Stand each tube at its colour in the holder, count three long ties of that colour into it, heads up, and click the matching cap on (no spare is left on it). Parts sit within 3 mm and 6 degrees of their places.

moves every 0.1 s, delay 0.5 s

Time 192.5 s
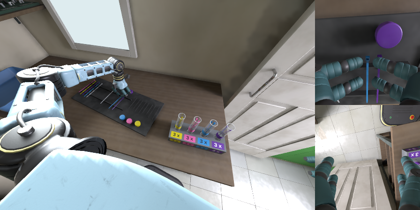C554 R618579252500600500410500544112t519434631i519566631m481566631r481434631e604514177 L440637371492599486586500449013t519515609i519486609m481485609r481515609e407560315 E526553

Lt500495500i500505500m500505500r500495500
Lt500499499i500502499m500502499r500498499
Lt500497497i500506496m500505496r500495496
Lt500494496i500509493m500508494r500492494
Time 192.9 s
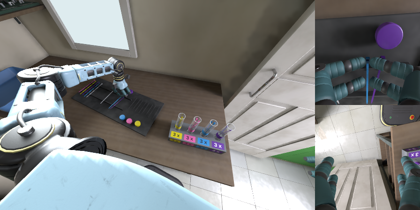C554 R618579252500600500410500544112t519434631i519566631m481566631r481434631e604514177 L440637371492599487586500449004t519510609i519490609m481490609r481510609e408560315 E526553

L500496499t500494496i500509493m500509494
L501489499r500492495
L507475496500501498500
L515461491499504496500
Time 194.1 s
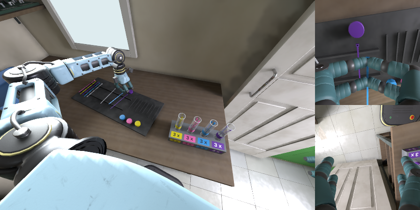C554 R618579252500600500410500544112t519434631i519566631m481566631r481434631e604514177 L452620365501599487580492441000t519506609i519493610m481495609r481506609e405556313 E526553

L564461463501515482500
L564462463502515482500
L565463462503516481500
L565463462503515481500
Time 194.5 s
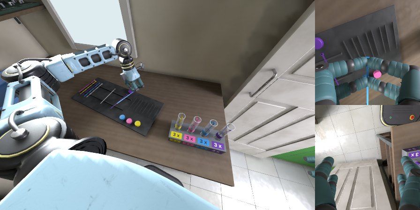C554 R618579252500600500410500544112t519434631i519566631m481566631r481434631e604514177 L471607355514598484568479429000t519506609i519493610m481495609r481506609e405555313 E526553

L565464462504515480500
L566464462505515480500e530495517
L566465461506515480500e534495517
L566466461507514480500
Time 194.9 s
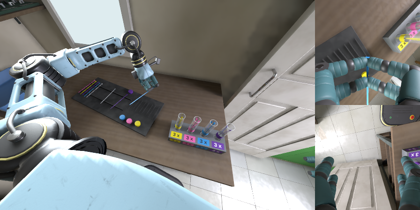C554 R618579252500600500410500544112t519434631i519566631m481566631r481434631e604514177 L493594343530594482548469418000t519506609i519493610m481495609r481506609e410553317 E526553

L566466461508514479500
L566467461509513479500
L567469460510513478500
L567471459511513478500
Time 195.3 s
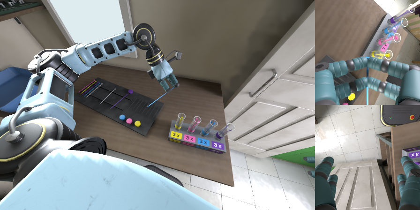C554 R618579252500600500410500544112t519434631i519566631m481566631r481434631e604514177 L519580329548586480523466409000t519506609i519493610m481495609r481506609e419552323 E526553

L567475458512512477500
L565481459513512477500e548501502
L554496464512510478500e538505500
L539509471510508481500
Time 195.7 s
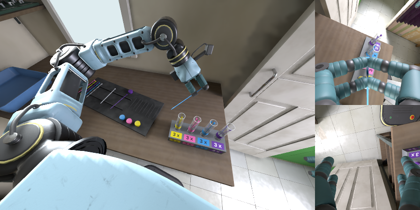C554 R618579252500600500410500544112t519434631i519566631m481566631r481434631e604514177 L542569316562575479500473404000t519506609i519493610m481495609r481506609e432550328 E526553

L520515481507505487500
L507513490
L500508496
hold
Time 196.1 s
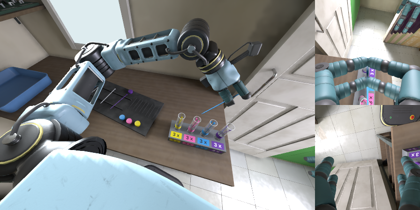C554 R618579252500600500410500544112t519434631i519566631m481566631r481434631e603514177 L565561302576561478481489402000t519506609i519493610m481495609r481506609e450550330 E526553

L499501499500500499500
hold
hold
hold
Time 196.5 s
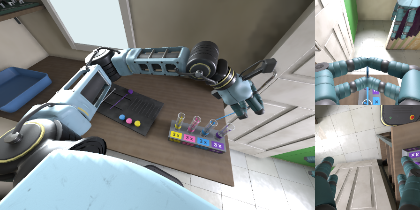C554 R617579252500600500410500544112t519434631i519566631m481566631r481434631e603514177 L573565296582552478475500403000t519506609i519493610m481495609r481506609e456553330 E526553

hold
L497500500
hold
hold
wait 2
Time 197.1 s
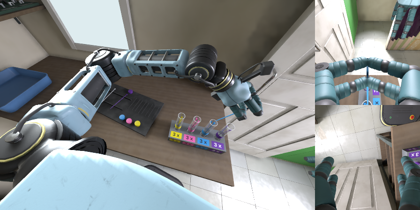C554 R618579252500600500410500544112t519434631i519566631m481566631r481434631e603514177 L573566296583551478475500403000t519506609i519493610m481495609r481506609e456554330 E526553

L502500498
L506501497501500500500
L508502497
L507502498
L503504498
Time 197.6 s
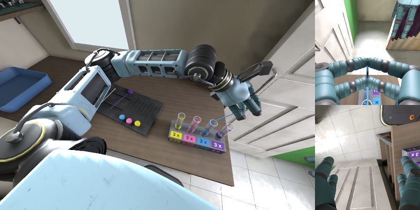C554 R618579252500600500410500544112t519434631i519566631m481566631r481434631e603514177 L573566297583551478475500403000t519506609i519493610m481495609r481506609e455554330 E526553

L497508500
L491517501
L484526503
L477529505501501502500
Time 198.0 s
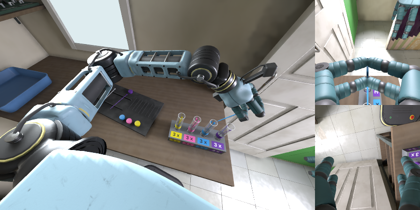C554 R618579252500600500410500544112t519434631i519566631m481566631r481434631e603514177 L575566296583552479475501403000t519506609i519493610m481495609r481506609e457554330 E526553

L471527507502501505500
L468526508503500510500
L467527507504500514500
L472531506505500515500
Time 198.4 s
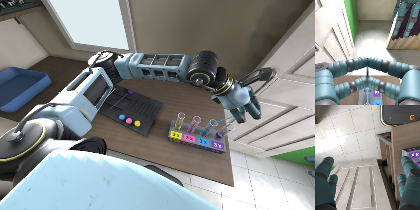C554 R617579252500600500410500544112t519434631i519566631m481566631r481434631e603514177 L574570296583552479475501403000t519506609i519493610m481495609r481506609e457555330 E526553

L477535504505500514500
L483539502
L487539501502500505500
L491532500
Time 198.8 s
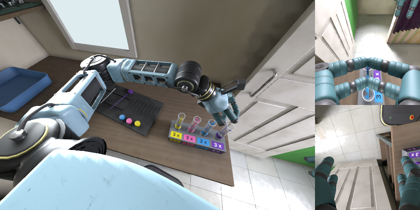C554 R618579252500600500410500544112t519434631i519566631m481566631r481434631e603514177 L565580298579558480474501403000t519506609i519493610m481495609r481506609e449558330 E526553

L494522500
L496512500
hold
hold
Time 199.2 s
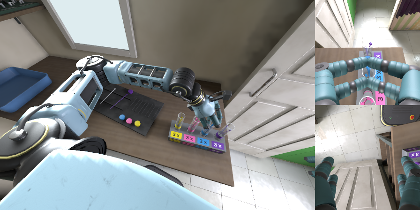C554 R618579252500600500410500544112t519434631i519566631m481566631r481434631e603514177 L558593300570569483474502403000t519506609i519493610m481495609r481506609e445559330 E526553

hold
hold
L499498499t500496497i500507495m500506496r500494496
L499497499t500499499i500502499m500502499r500498499
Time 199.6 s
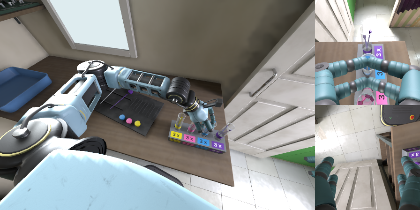C554 R618579252500600500410500544112t519434631i519566631m481566631r481434631e603514177 L556600300570570483474503403000t519506609i519493610m481495609r481506609e443563329 E526553

L499495499t500501500i500499500m500499500r500501500
L497491501t500503500i500496500m500497500r500503500
L489481507497498503500t500508500i500492500m500492500r500508500
L478473514494495506500
L461476525489491511500i500495499
L447486533486488516500e460482494
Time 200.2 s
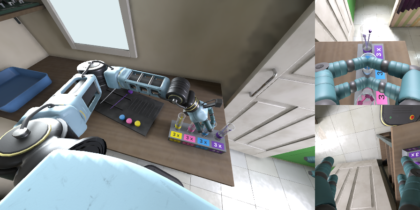C554 R618579252500600500410500544112t519434631i519566631m481566631r481434631e603514177 L556600300570570483474503403000t519506609i519493610m481495609r481506609e443563329 E526553

L438499539484486519500
L436506541484485521500
L436512541484484521500
L436516541486483522500
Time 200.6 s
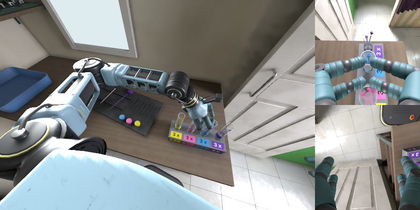C554 R618579252500600500410500544112t519434631i519566631m481566631r481434631e603514177 L553595302568571483476499403009t519513609i519488610m481489609r481512609e441560329 E526553

L436519541487483522500
L437521541488483522500e479497489
L437523541489482522500e484496491
L437524540491482522500e487497492
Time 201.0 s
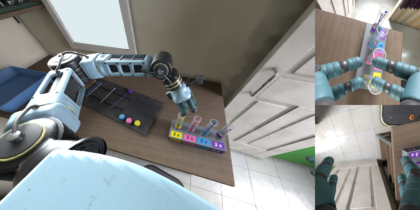C554 R618578252500600500410500544112t519434631i519566631m481566631r481434631e603514177 L534592315556580480494480402013t519515609i519485609m481486610r481514610e427554326 E526553

L437525540492481523500e490499494
L437525539493481523500e494501496
L437526540494481523500e497501498
L438527539496481523500e500501500
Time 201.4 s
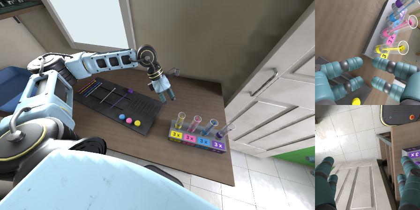C554 R618578252500600500410500544112t519434631i519566631m481566631r481434631e604514177 L515597327542588476516467407013t519515609i519485609m481486610r481514610e416554322 E526553

L438528539497481523500
L438528539498481523500
L439528538499482522500
L441529537500482522500
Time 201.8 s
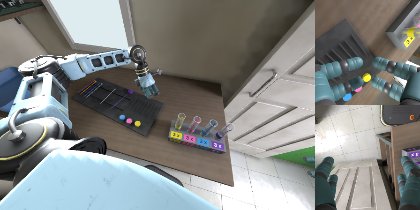C554 R618579252500600500410500544112t519434631i519566631m481566631r481434631e604514177 L493607341525593473544464418013t519515609i519485609m481486610r481514609e412555319 E526553

L446528532501484520500
L455524526502487517500
L469517517502491512500
L481511509502495507500
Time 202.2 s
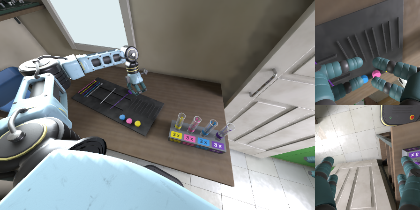C554 R618579252500600500410500544112t519434631i519566631m481566631r481434631e604514177 L472616355507595470569474433013t519515609i519485609m481486610r481514610e412555319 E526553

L491506504502498504500
hold
hold
hold
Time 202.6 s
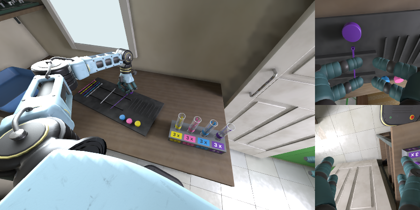C554 R618579252500600500410500544112t519434631i519566631m481566631r481434631e604514177 L451626368490594469587493451013t519515609i519485609m481486610r481514610e417558321 E526553

L500499499
hold
L500500498500503500500
L500501497500508500500
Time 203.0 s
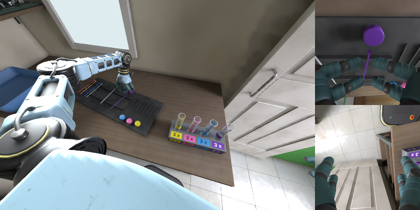C554 R618579252500600500410500544112t519434631i519566631m481566631r481434631e604514177 L446629371485594469589499455013t519515609i519485609m481486610r481514610e418559322 E526553

L500502496500511500500
L500502496500511500500
L500503496500508500500
L499505496
L498509496
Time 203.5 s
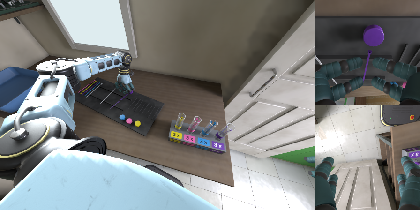C554 R618579252500600500410500544112t519434631i519566631m481566631r481434631e604514177 L446630370484594470588500453013t519515609i519485609m481486610r481514610e418559322 E526553

L497513495
L497513495
L498510496
L499505498
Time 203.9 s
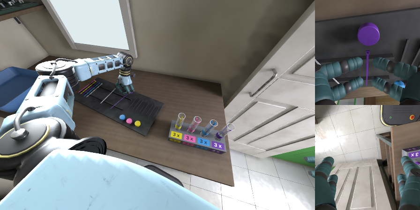C554 R618579252500600500410500544112t519434631i519566631m481566631r481434631e604514177 L446631369481594472582500443013t519515609i519485609m481486610r481514610e418559322 E526553

hold
Lt500495500i500505500m500506500r500495500
L500500500
Lt500495500i500505500r500495500
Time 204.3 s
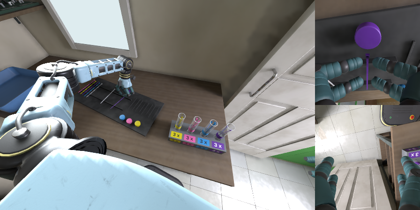C554 R618579252500600500410500544112t519434631i519566631m481566631r481434631e604514177 L445635368480594472582500443013t519515609i519485609m481486610r481514610e417560321 E526553

Lt500495500i500505500m500506500r500495500
Lt500495500i500505500m500505500r500495500
Lt500495500i500505500r500495500
Lt500499499i500502499m500502498r500498498
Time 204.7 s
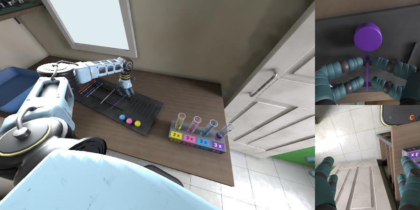C554 R618579252500600500410500544112t519434631i519566631m481566631r481434631e604514177 L445636368480594472582500443009t519513609i519487609m481488610r481513610e417560321 E526553

Lt500497497i500505496m500506495r500494495
Lt500495495i500508494m500509493r500491493
Lt500494496i500509494
L501500499m500509494
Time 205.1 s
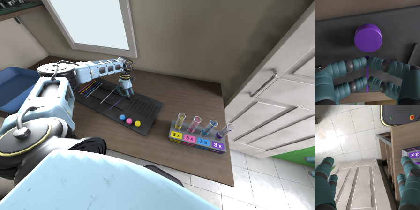C554 R618579252500600500410500544112t519434631i519566631m481566631r481434631e604514177 L445636368480594472582500443000t519507609i519493609m481494610r481507610e417560321 E526553

hold
hold
L500499499i500509493
hold
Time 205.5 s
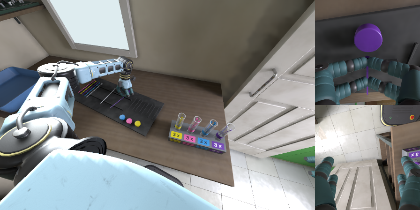C554 R618579252500600500410500544112t519434631i519566631m481566631r481434631e604514177 L445636368480594472582500443000t519506609i519493609m481495609r481506609e417560321 E526553

hold
L500495499
L500489498
L503473497500501499500
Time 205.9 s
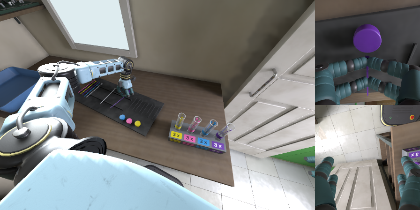C554 R618579252500600500410500544112t519434631i519566631m481566631r481434631e604514177 L445636368480594472582500443000t519506609i519493610m481495609r481506609e418560321 E526553

L509458494499502498500
L523447487499504494500e492480498
L537443480498507491500e494482497
L549445473498509488500e496483499
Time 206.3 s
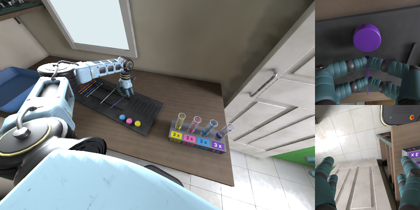C554 R618579252500600500410500544112t519434631i519566631m481566631r481434631e604514177 L445635368480594472582500443000t519506609i519493610m481495609r481506609e417560321 E526553

L556449469498511486500
L560455467498512485500
L562457466498512484500
L563460465498512483500
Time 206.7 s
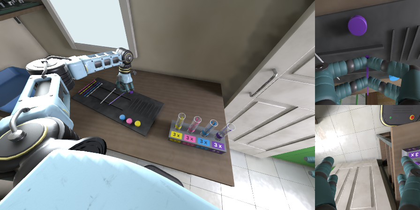C554 R618579252500600500410500544112t519434631i519566631m481566631r481434631e604514177 L450621366484595473580497440000t519506609i519493610m481495609r481506609e415556320 E526553

L564461465499512483500
L564463464500513482500
L565464464500513482500
L566466463501513482500
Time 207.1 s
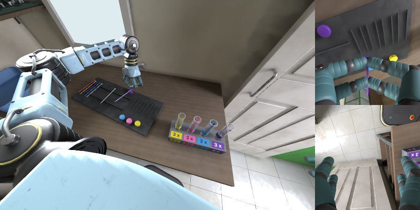C554 R618579252500600500410500544112t519434631i519566631m481566631r481434631e604514177 L469604356495596473570484430000t519506609i519493610m481495609r481506609e414551320 E526553

L567467463502513482500e528491511
L567468463503513482500
L567468463504513481500
L567469463504513481500
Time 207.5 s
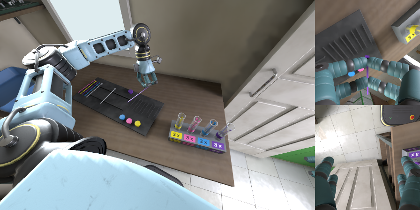C554 R618579252500600500410500544112t519434631i519566631m481566631r481434631e604514177 L489593346508596473557474422000t519506609i519493610m481495609r481506609e418549323 E526553

L567470463505513481500
L568471462506512481500
L568473462507512480500e543491503
L568474462508512480500
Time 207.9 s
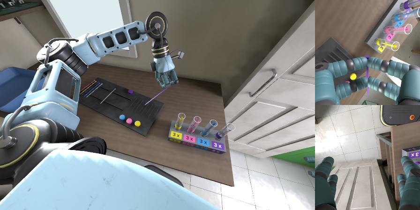C554 R618579252500600500410500544112t519434631i519566631m481566631r481434631e604514177 L515580332524593474535466412000t519506609i519493610m481495609r481506609e428546326 E526553

L568476461509512480500
L569477461510512480500
L569480460511512480500
L569485460512512479500
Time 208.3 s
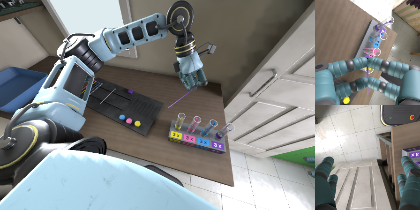C554 R618579252500600500410500544112t519434631i519566631m481566631r481434631e604514177 L538570320539589475514467406000t519506609i519493610m481495609r481506609e442544329 E526553

L566492460512511479500
L554505466511510481500
L538517473510507484500
L520520484507505489500
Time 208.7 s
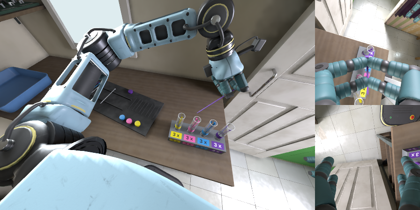C554 R618579252500600500410500544112t519434631i519566631m481566631r481434631e603514177 L562562307554581477494477403000t519506609i519493610m481495609r481506609e458541329 E526553

L507515492
L500508498
hold
L499501499
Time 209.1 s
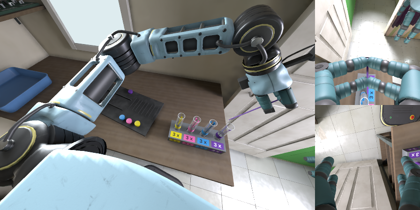C554 R617579252500600500410500544112t519434631i519566631m481566631r481434631e603514177 L584561295567572480477493403000t519506609i519493610m481495609r481506609e474540325 E526553

hold
hold
hold
hold
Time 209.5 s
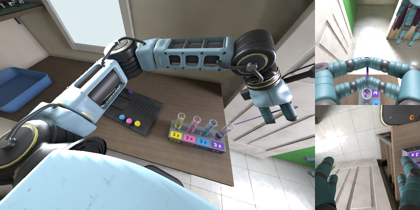C554 R617579252500600500410500544112t519434631i519566631m481566631r481434631e603514177 L588566292571567481474500403000t519506609i519493610m481495609r481506609e476543324 E526553

L498499500
L497499500
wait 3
L504501499501500499500
L507503498
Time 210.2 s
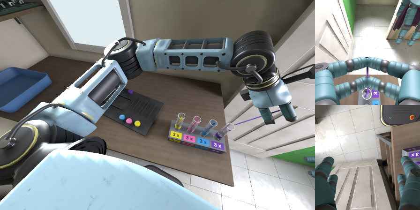C554 R617579252500600500410500544112t519434631i519566631m481566631r481434631e603514177 L588566292571567481474500403000t519506609i519493610m481495609r481506609e476544325 E526553

L506505498501500499500
L500508499
L492517501
L485527503
L478531505501500502500
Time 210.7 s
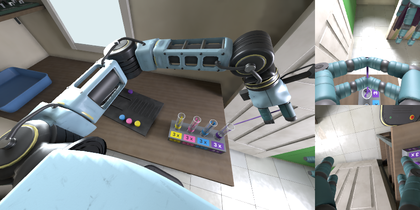C554 R617579252500600500410500544112t519434631i519566631m481566631r481434631e603514177 L588566292572567481474500403000t519506609i519493610m481495609r481506609e476544325 E526553

L473530506501500504500e479506508
L470528507502500510500e482500506
L470529507502500514500
L474534506502500516500
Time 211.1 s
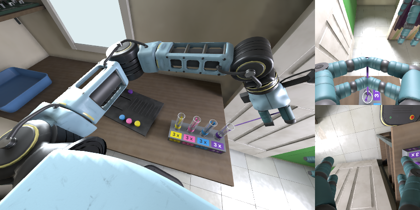C554 R617579252500600500410500544112t519434631i519566631m481566631r481434631e603514177 L589569292572567481474501403000t519506609i519493610m481495609r481506609e477545325 E526553

L480538505502500515500
L486541504500500510500
L490540503
L493532502499500502500
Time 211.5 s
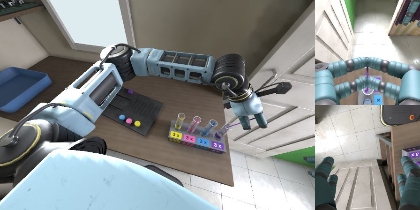C554 R617579252500600500410500544112t519434631i519566631m481566631r481434631e603514177 L581580294569570483475501403000t519506609i519493610m481495609r481506609e470548327 E526553

L494522500
L496511500
L498505499
hold
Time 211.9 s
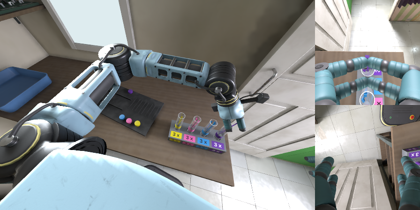C554 R617579252500600500410500544112t519434631i519566631m481566631r481434631e603514177 L573592297557581484475499403000t519506609i519493610m481495609r481506609e469549328 E526553

hold
hold
hold
hold
